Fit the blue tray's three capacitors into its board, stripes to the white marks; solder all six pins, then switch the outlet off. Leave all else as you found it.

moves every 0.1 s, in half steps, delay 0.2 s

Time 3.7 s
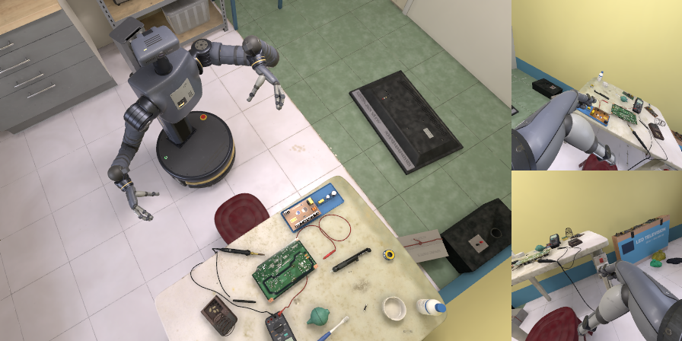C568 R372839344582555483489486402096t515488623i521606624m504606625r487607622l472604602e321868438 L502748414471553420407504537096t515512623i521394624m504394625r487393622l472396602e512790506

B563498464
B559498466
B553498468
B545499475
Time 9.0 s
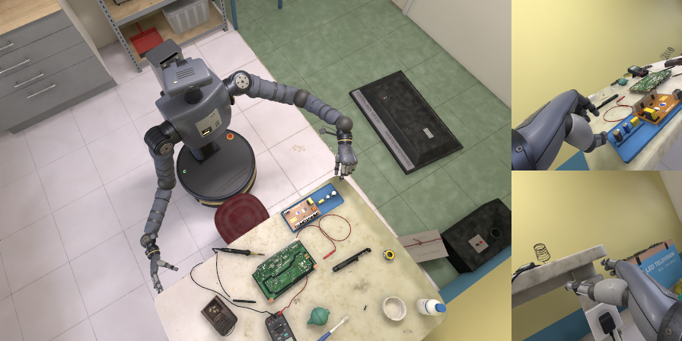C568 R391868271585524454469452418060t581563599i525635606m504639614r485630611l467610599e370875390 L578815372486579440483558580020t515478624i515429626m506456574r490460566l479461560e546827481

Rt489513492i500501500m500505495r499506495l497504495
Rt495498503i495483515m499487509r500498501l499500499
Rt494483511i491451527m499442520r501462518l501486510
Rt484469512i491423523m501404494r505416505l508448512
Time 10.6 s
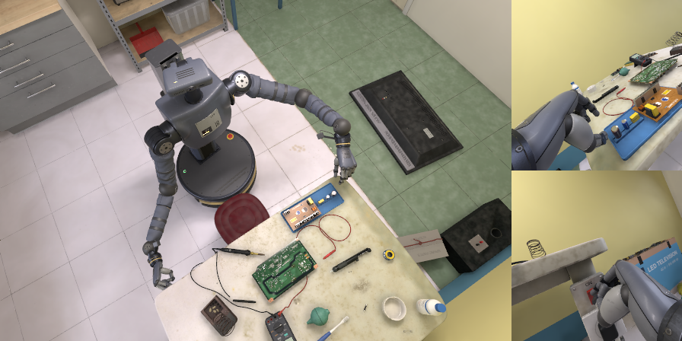C568 R395871261585524454469452418000t521544580i518543623m506544575r490540566l478539560e374872380 L577818369491588453475544587020t515478624i515429626m506456574r490460566l479461560e548821477

R509502495i499507503 L498514476530482499500
R497502518i498508503 L498514476530482499500
R476498551500500500500i498510504 L498512476529482497500
R458492571i499507502 L496512477527484498500
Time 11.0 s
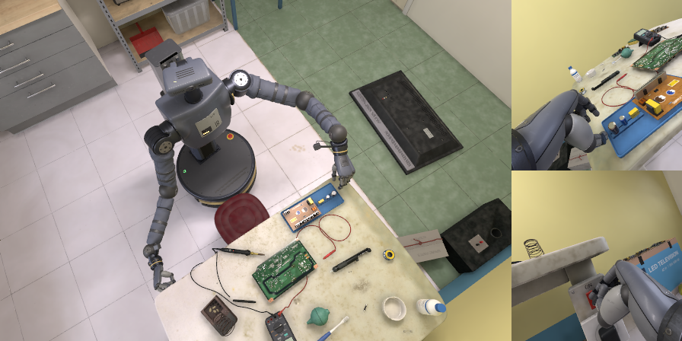C568 R395871261585524454470452418000t521543580i518544623m506544575r490540566l478539560e374872380 L577821365496596472464524590020t515478624i515429626m506456574r490460566l479461560e549815468

R453488571i500503501 L493512476527484498500
R467488551i500501500 L493512476527484498500
R484494525 L495510480522486499500
L499506487516490500500
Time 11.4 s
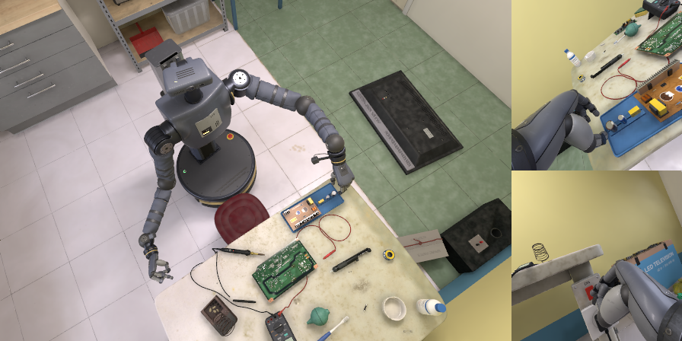C568 R387869274585524454470451418000t521544580i518547624m506544575r490540566l478539560e369875393 L576824361499600492453506588020t515478624i515429626m506456574r490460566l479461560e547809456

R500500500i500502501 L500502496509496499500
Ri500502501
hold
L500500500
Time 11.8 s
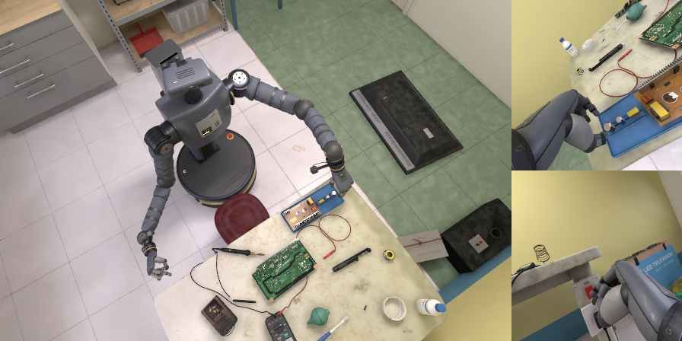C568 R387869275586524454470452418000t521544580i518547624m506544575r490540566l478539560e369875393 L576825359500600500449500586020t515478624i515429626m506456574r490460566l479461560e545807452

R498496508 L500512500
R490484531 L500540500
R485472555 L501556502t500495501i500506500e502524515
R483458570500498500500 L499548503
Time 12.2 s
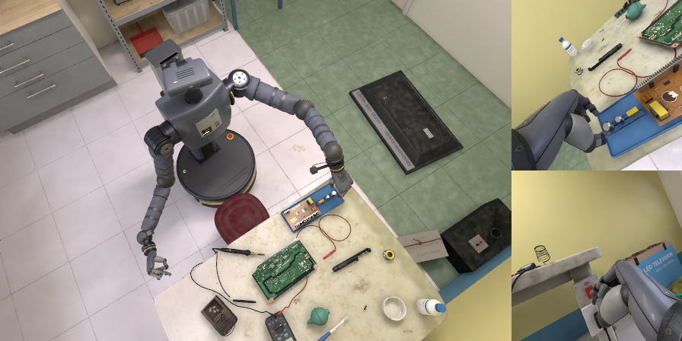C568 R386868278586524454470452418000t521544580i518548625m506544575r490540566l478539560e367876396 L576828359500600500449500586020t515478624i515429626m506456574r490460566l479461560e545809452

R485446571501494497500 L499526503t500495500i500506500
R499434551501490497500 L500512500t500494500i500506500
R518424527501484495500 Lt499494500i500506500
R534414503503478494500
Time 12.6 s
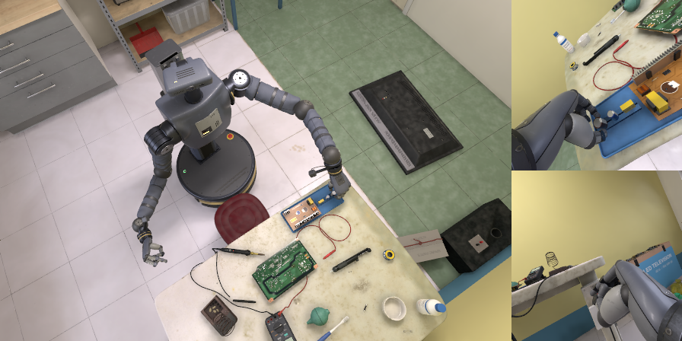C568 R383856292587524457472452417000t521544580i518548625m506544575r490540566l478539560e361875408 L576835359500600500449500586011t515472625i515436626m506456574r490460566l479461560e546812454

R543408487505474493500 Lt500496498i501506498r500500499
R546406480504472491500 Lt501490496i502511496m500500497r500500497l500500498
R539420484503476494500 Lt502485495i503516494
R521458492502488496500 Li502514495m500500497r500500497l501500497
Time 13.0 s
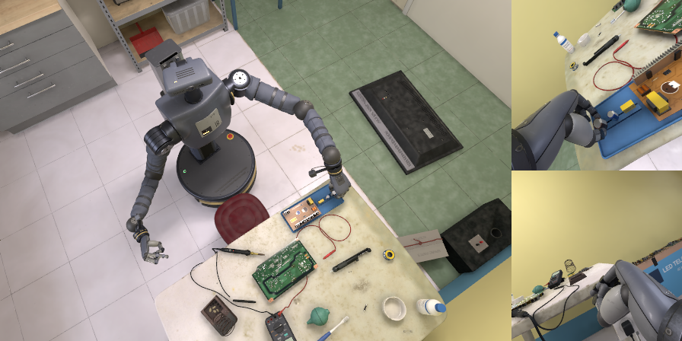C568 R392837291595519475485456411000t521544580i518548625m506544575r490540566l478539560e351870397 L576835359500600500449500586009t515471624i516438626m506456574r490460565l479461559e546812454

R505488497 L498498501m500500497r500500497
Lm500500497r500500497l501499497
Lm500500497r500500497
R507486500500496500500 L500496500
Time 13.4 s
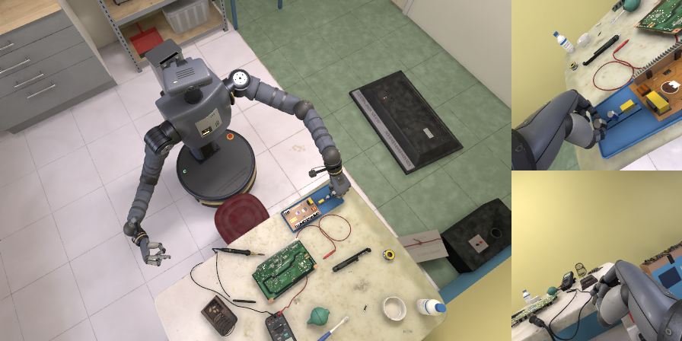C568 R395831290596518480490457410000t521544580i518548625m506544575r490540566l478539560e349869393 L576835359500600500449500586008t515470624i516439625m506456569r490460562l479461556e546812454

R529452495502486496500 L500488500m500500497r500500497l500500498
R550424494504476495500e472466435 L497470499
R563420501508472498500 L494444497
R568426509509472499500 L481436490m500500497r499499498l500499498
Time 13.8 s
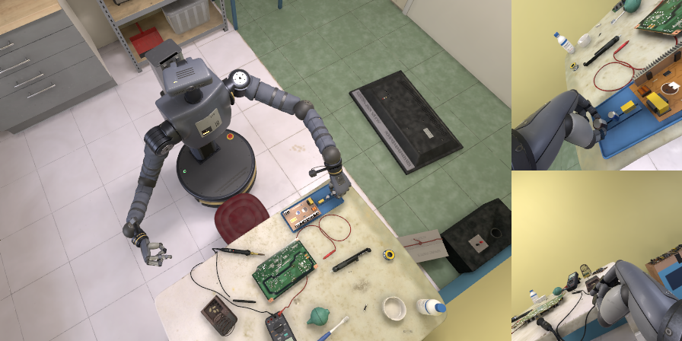C568 R401822290598516490498459409000t521544580i518548625m506544575r490540566l478539560e346865385 L576832359500600500449500586008t515470624i516439625m507456566r491460559l479460553e546810454

R575430519510472501500 L451456475
R579436526511472503500 L427482461
R582442531513472506500 L413496453m500499499r500498499l500499499
R583444535514474508500 L410498452
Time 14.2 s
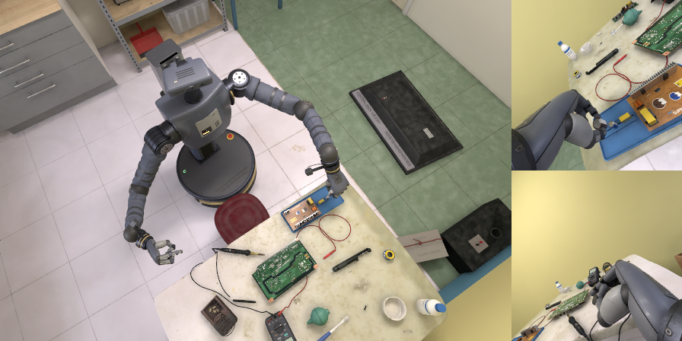C568 R417807294598518513518466408000t521544580i518548625m506544575r490540566l478539560e342855370 L566823354500600500449500586008t515470624i516439625m507456563r490459557l479459551e544806448

R582444543515476514500 L411502454e479496459
R582450550515478519500 L421510460
R579460554516484521500 L442524471
R578480555517490522500 L463538484
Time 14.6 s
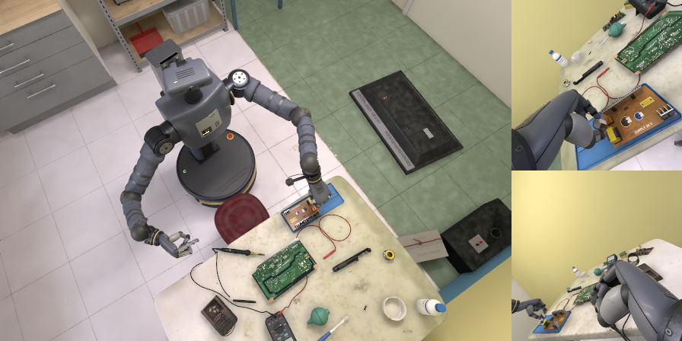C568 R435795304591525533538480410000t521544580i518548625m506544575r490540566l478539560e339840356 L547824344500600500449500586009t515470624i516439625m507455563r490458556l478458551e539806439

R577506557515496522500 L483542494
R577528557512502521500 L496536500
R576542556511504519500
R571546551510506517500 L500504500
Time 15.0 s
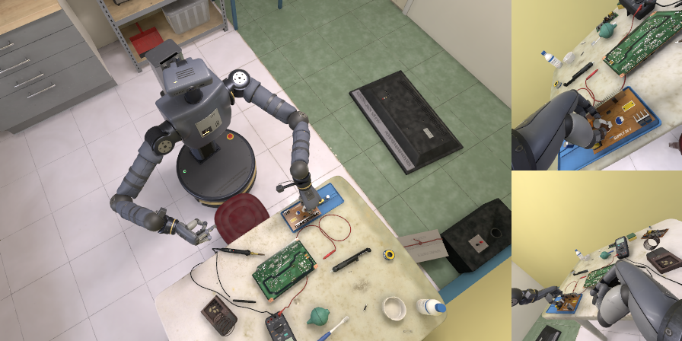C568 R452796317585535540544497410000t521544580i518548625m506544575r490540566l478539560e338825347 L542832342500600500449500586009t515470624i516439625m507455563r490458556l478458551e538811438

R560540544508506514500
R544528532506504510500
R522512518
R505502504
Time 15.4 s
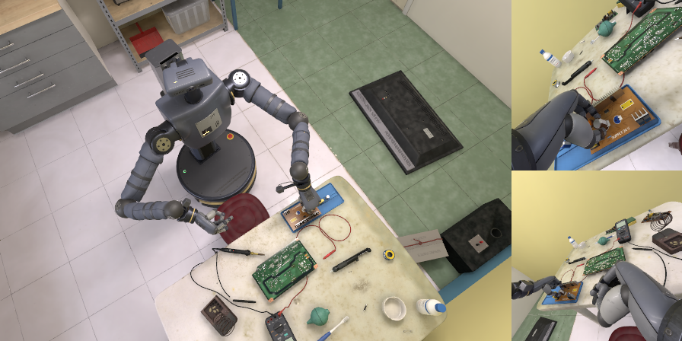C568 R465805326582541539540507409000t521544580i518548625m506544575r490540566l478539560e347827342 L542832342500600500449500586009t515470624i516439625m507455563r490458556l478458551e538812438

hold
hold
L502502499502498503500
L503504498503498505500
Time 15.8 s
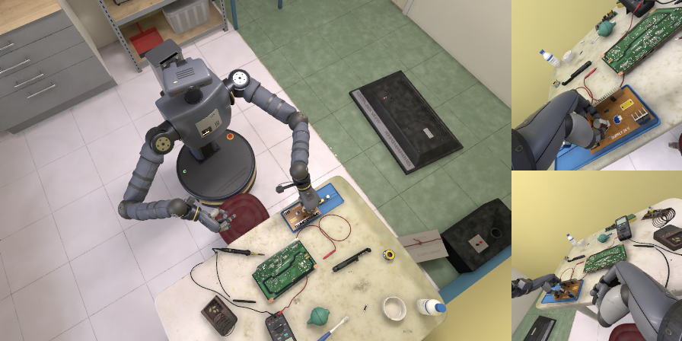C568 R465805326582542539540508409000t521544580i518548625m506544575r490540566l478539560e348827341 L542832342500600500449500586009t515470624i516439625m507455563r490458556l478458551e538812438

L503504498
L504504500
L503506501
L503508501
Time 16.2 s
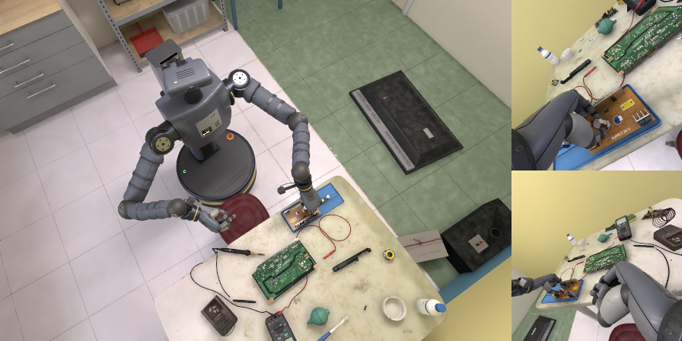C568 R465805326582542539540508409000t521544580i518548625m506544575r490540566l478539560e348827341 L543833342498600502448497586009t515470624i516439625m507455563r490458556l478458551e537811438

L502514499
L500518500
L500516500
hold
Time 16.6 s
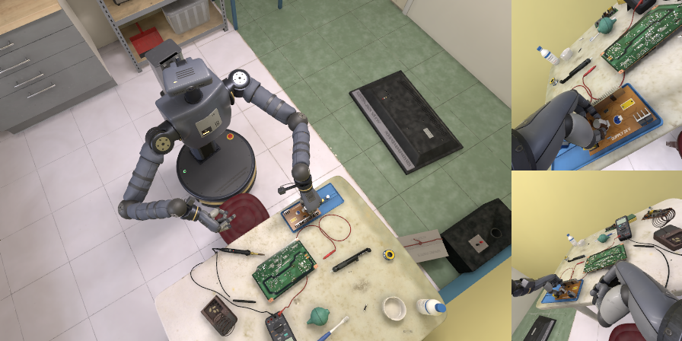C568 R465805327582542539540508409000t521544580i518548625m506544575r490540566l478539560e348827342 L543835342498600501449498586008t515471624i516439625m507455563r490458556l478458551e537812438

hold
L503504501t502489497i502510497
L503498501t500496499i500503499
Lt500501500i500499500
L500498500t499502500i499498500
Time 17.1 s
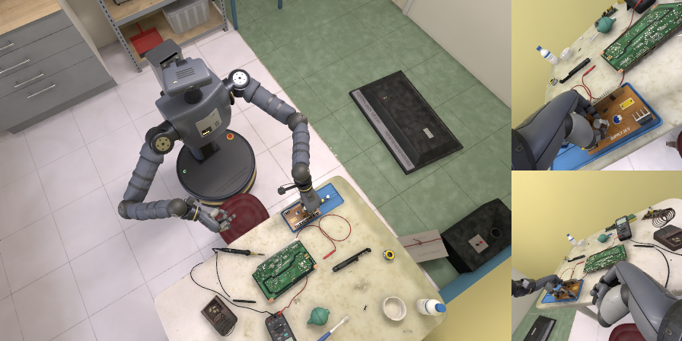C568 R465805326582542539540508409000t521544580i518548625m506544575r490540566l478539560e348827342 L543835342498600501449498586009t516471624i516439625m507455563r490458556l478458551e537812438

Lt500503500i500497500
L500496500t500504500i500496500
L500486500t500503500i500495500m500502503r500500503l500502504
L498476501t500494500i500504500m500502512r500502510l501503509
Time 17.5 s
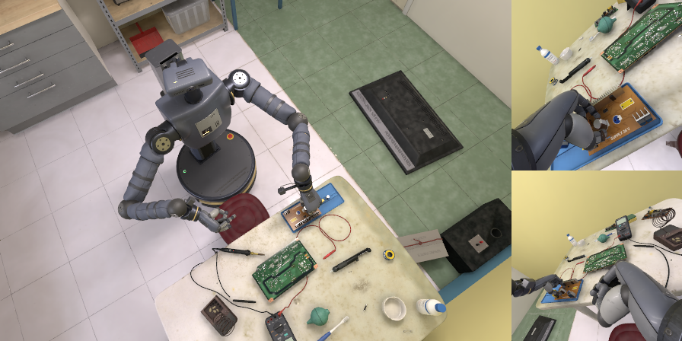C568 R465805326582542539540508409000t521544580i518548625m506544575r490540566l478539560e348827341 L543835341498600502448497586015t515475624i515435625m507455563r490458556l478458551e537812438

L498470501t500494500i500504500
L500470500t500494500i500505500
L499482503496500498500t499495500i500505500
L498494504492500493500t499495500i500505500
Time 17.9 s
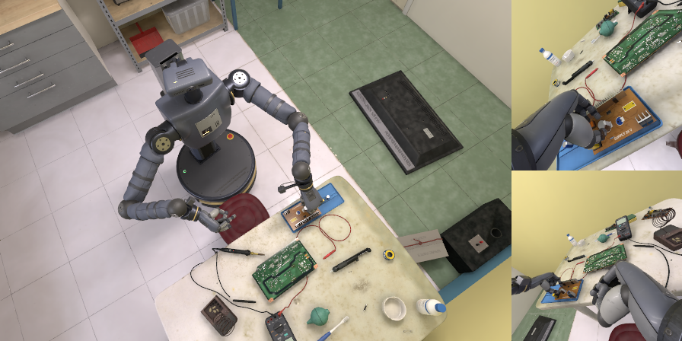C568 R465805326582542539540508409000t521544580i518548625m506544575r490540566l478539560e348827341 L543829342498600501448498586008t515470624i515438625m507457574r490460566l479461560e537809437

L499498503491502492500t500495500i501505500
L499498503492502493500t500495500i500505500
L499500503494500497500t500495500i500505500
L498500501t500495500i501505500
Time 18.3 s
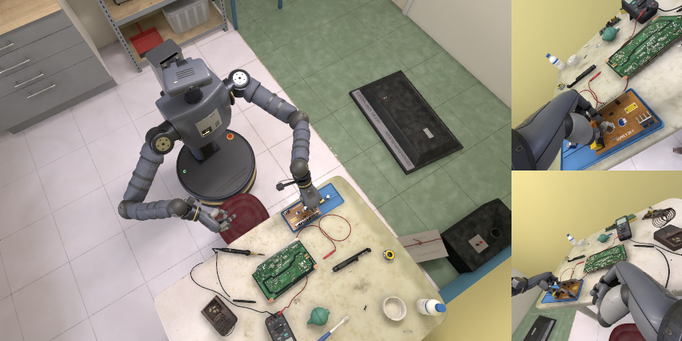C568 R465805327582542539540508409000t521544580i518548625m506544575r490540566l478539560e348827341 L543828342503600495449506586000t515464625i516444626m507457575r490460566l479461560e539811440

Lt500495500i501504500
Lt500497499i500504499
Lt501492497i502509497m500500498r500500499l500499499
L500506500i501508497m500500497r500500497l501500497
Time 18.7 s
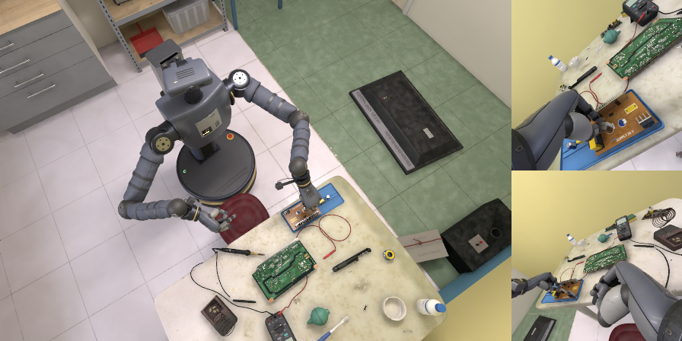C568 R465805326582542539540508409000t521544580i518548625m506544575r490540566l478539560e348827341 L543828342503600494449507586000t515460625i517448626m507457575r490460566l479461560e539812440

L500512500t500495499i500503499m500500497
L503518501i499500500m500500498l500500498
L503522501t500496499i500499500r499500500l500499500
L503526501t500495499m500500501r500500501l500500501
